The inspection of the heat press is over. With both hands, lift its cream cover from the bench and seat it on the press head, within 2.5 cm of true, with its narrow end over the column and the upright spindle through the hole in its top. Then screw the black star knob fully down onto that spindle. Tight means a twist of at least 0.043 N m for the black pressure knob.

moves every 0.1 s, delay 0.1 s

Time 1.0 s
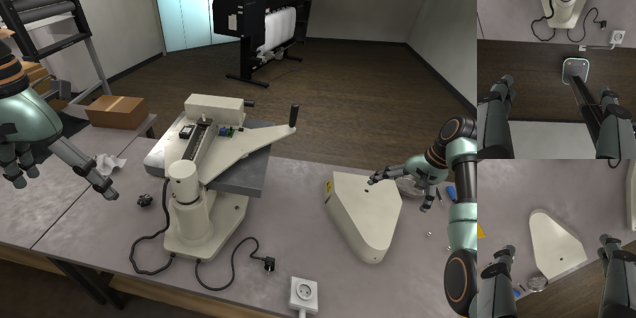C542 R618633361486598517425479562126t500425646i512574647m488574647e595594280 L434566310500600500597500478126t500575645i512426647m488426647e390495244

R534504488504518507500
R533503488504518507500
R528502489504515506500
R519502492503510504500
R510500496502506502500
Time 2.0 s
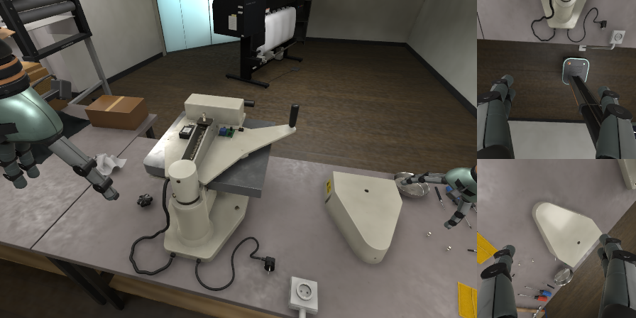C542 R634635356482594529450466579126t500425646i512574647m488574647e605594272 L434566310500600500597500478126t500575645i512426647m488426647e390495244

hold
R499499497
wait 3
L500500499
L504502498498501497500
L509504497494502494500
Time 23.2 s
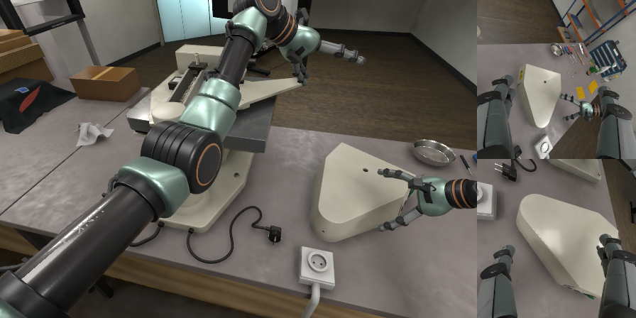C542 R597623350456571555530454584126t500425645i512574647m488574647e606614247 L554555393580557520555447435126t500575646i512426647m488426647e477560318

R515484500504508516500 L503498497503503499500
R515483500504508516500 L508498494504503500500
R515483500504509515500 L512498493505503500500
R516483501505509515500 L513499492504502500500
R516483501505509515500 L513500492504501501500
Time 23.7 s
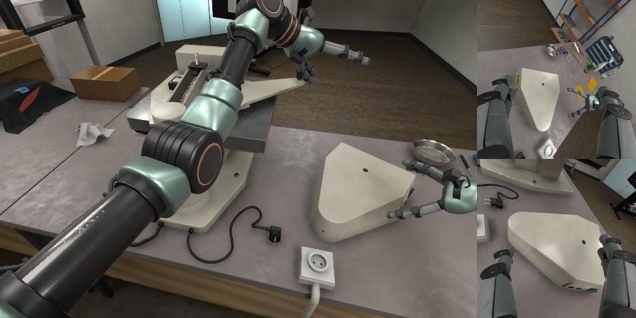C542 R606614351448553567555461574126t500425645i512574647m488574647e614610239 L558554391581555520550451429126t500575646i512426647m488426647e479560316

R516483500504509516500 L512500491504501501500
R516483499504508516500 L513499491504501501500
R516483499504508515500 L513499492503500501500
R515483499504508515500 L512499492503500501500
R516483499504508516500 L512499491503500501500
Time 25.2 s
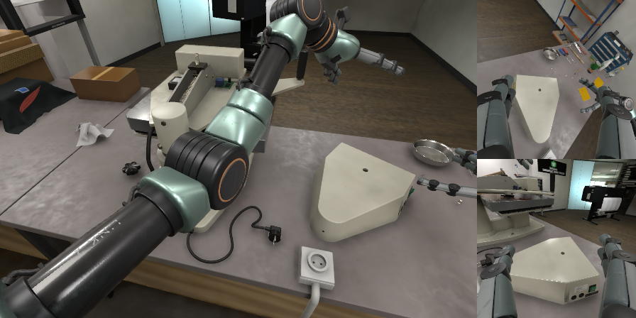C542 R622599352451518585585490552126t500425645i512574647m488574647e621604229 L571554385579556525552461424126t500575646i512426647m488426647e487561312

R498512499e499515503 L498512499e499510501
R498516499e499519503 L498516499e499515501
R499521499e498522503 L498521499e500520500
R499525499e497524503 L498526498e500524500
R499524499e497524503 L498525498e500523500
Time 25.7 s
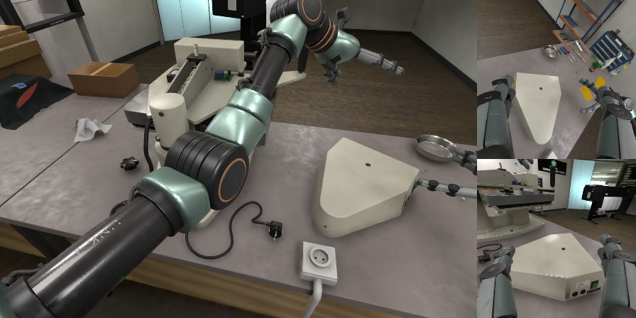C542 R622600352450518585585489552126t500425645i512574647m488574647e621606229 L571555385579556525552461424126t500575646i512426647m488426647e487563312

R499521499e498523503 L498521498e500520500
R499519499e499522503 L498519498e500518501
R498520499e499522502 L498520498e500518501
R498519499e499521502 L499519499e499517501
R499518499e499521502 L499519499e499516501
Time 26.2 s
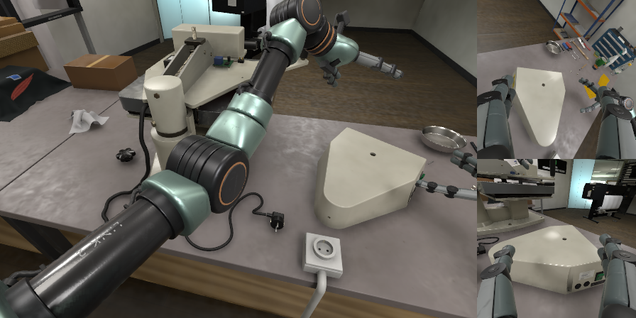C542 R621601352450518585585490552126t500425645i512574647m488574647e621606229 L571556385579556525552461424126t500575646i512426647m488426647e487564311

R499518499e499521503 L498519499e499517501
R499518499e499521502 L498519498e499518501
R499520499e499522502 L498520498e500519500
R499519499e499522502 L498519499e500518501
R499519499e499522502 L498520499e499518501
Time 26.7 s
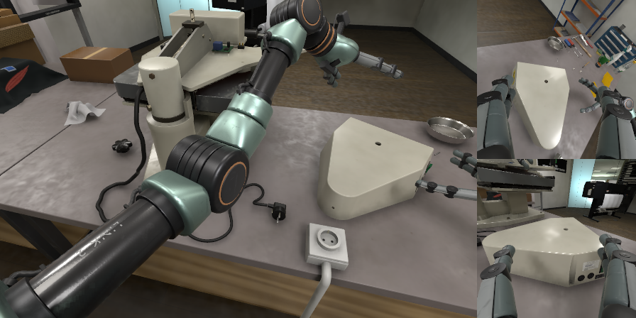C542 R622601352451518585585490552126t500425645i512574647m488574647e621606229 L571556385579556525552461424126t500575646i512426647m488426647e487564311

R498519499e499522502 L498519499e499518501
R499519499e499522502 L499519498e500518500
R499520499e499522502 L499520498e500519500
R499519499e499521502 L499520499e500518500
R499518499e499521502 L498519499e499517501
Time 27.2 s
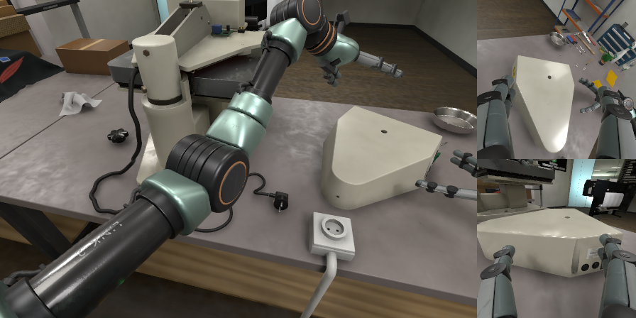C542 R622601352451518585585490552126t500425645i512574647m488574647e621606229 L571556385579556525552461424126t500575646i512426647m488426647e487564311

R498518499e499522502 L498519499e499518501
R499517499e500522502 L498518498e499517501
R499515499e501521502 L498514498e499514501
R499510499e500515502 L498509499e499509501
Re499508502 L498504499
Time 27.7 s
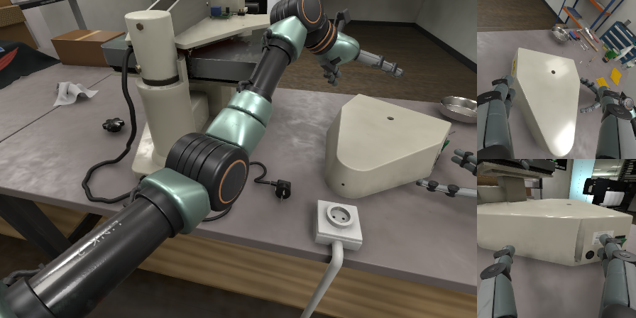C542 R622599352450518585585490552126t500425645i512574647m488574647e621605229 L571554385579556525552461424126t500575646i512426647m488426647e487561312

hold
hold
R499500499
hold
hold
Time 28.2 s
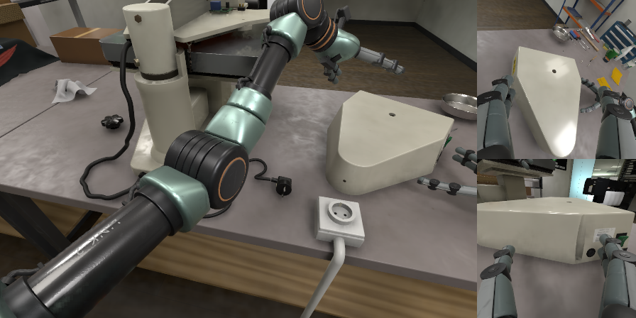C542 R622599352451518585585490552126t500425645i512574647m488574647e622604229 L571554385579556525552461424126t500575646i512426647m488426647e487561312

L493498501500501498500
R498499499 L485497504500502496500
R497499500 L476494506500503494500
L470490507500504493500
R498498500 L469486506499504495500
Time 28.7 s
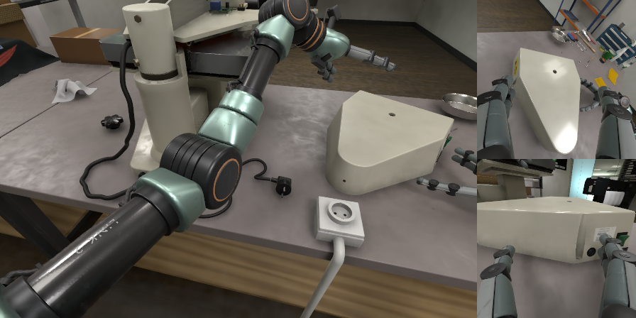C542 R621599352451518585585490552126t500425645i512574647m488574647e621604229 L564552387583550522547457423126t500575646i512426647m488426647e482565315

R498499500 L471481504499504498500
R498499500 L477478501499503503500
R498499500 L484478499498501508500
R498499499501500499500 L492483497498499511500
R497499499 L500491496498498512500
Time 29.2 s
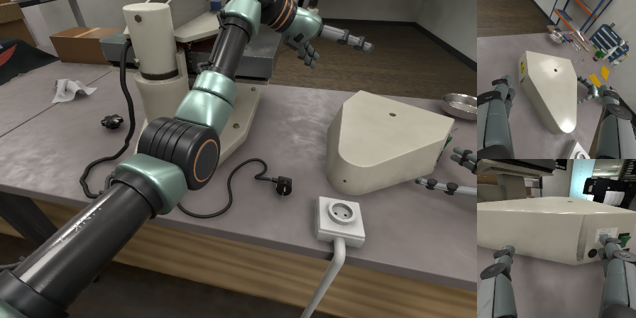C542 R621599352450518585585489552126t500425645i512574647m488574647e621605230 L553543389582554517545457422126t500575646i512426647m488426647e477552318

L508504496498497511500
R498499501 L514514497499496510500
R498499501 L516523499500497508500
R497499500 L516526500501498505500
L515529500
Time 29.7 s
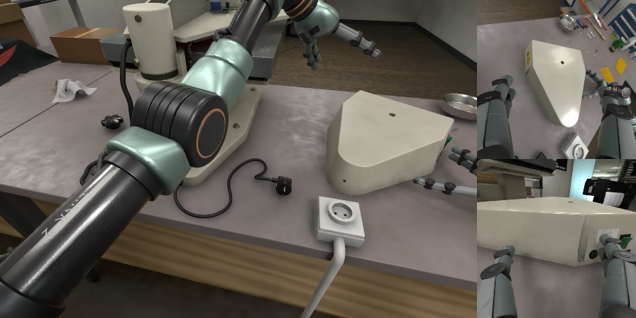C542 R620599353451517585585489552126t500425645i512574647m488574647e621605230 L559549388570568520556465425126t500575646i512426647m488426647e482543314

R497499500 L514530501502499500500
L514529501502500499500
L514530501501500498500
R498498500 L513530501501500497500
R497498500 L513531500501500496500
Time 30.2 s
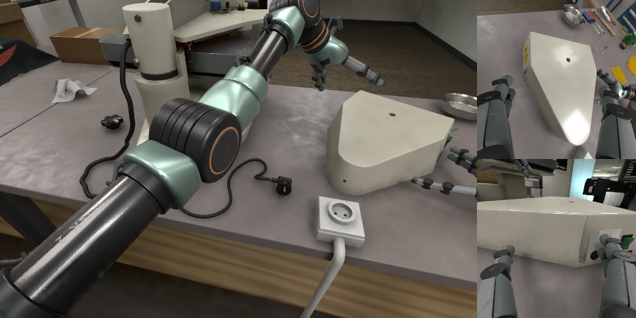C542 R619599353451517585585489552126t500425645i512574647m488574647e620605230 L567565390571568522556466425126t500575646i512426647m488426647e485552313

R497499500501499500500 L511530500502500495500
R497499500 L510531500501500495500
L510531500501499494500
R498499500500500499500 L510530499501499493500
R498499500 L507527498501499494500
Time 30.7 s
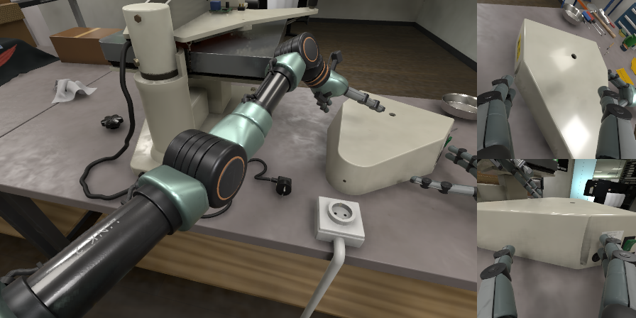C542 R619599354450517585584488552126t500425645i512574647m488574647e620606231 L574582391576560523553462424126t500575646i512426647m488426647e487566311

L504518498501499496500
R495498501 L501509498
R490498504 L500503498
R487499506
R486499507 L499498498
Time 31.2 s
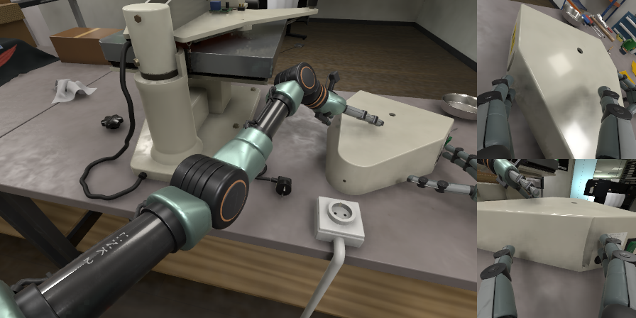C542 R616599355450517585584487552126t500425645i512574647m488574647e618608233 L577589390579556525552460424126t500575646i512426647m488426647e487571310

R486498507 L500499498
R486498507m500498501
R486499506 L499499498
R486498506i500495502m500495502 L500499497m500503501
R487498506i500493503m500493503 Li500504502m500505502
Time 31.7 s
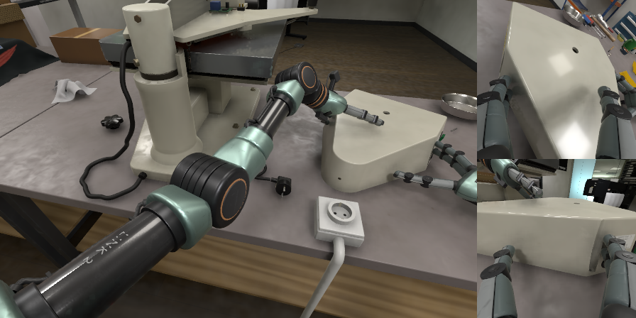C542 R611599359451517586585488551126t500425645i512580644m488580644e615610236 L576589391578557525553461425126t500575646i512422645m488421645e487570310

R486498506i500491504m500490504 L502499495i500506502m500508503
R486498506i500489505m500488505 Li500509503m500511504
R487498505i500487506m500486506 Li500512505m500513506
R489498504i500484506m500484506 L504500493i500515506m500517507
R490498503i500482507m500482507 Li500517507m500519508
